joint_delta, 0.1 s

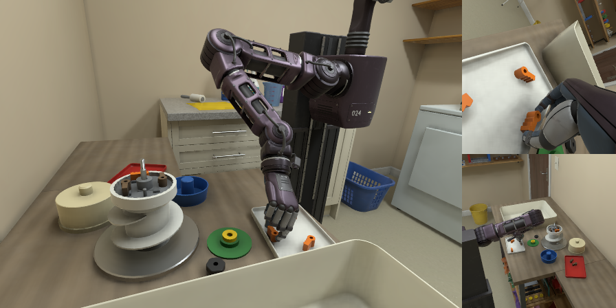R joints 36 108 -79 128 16 -37 71, 308 -452 823, -3 -29 -96, 100 -8 0, 19, tips 13 17 105, 13 60 106, 6 37 62, -8 33 56, -18 33 50. Torso joints 607. Base. Camera 645 -721 1139, -85 41 -34, 42 91 4

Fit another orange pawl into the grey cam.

R500500500500500500500484t501511497i501490497m500500497r500500498l500500498
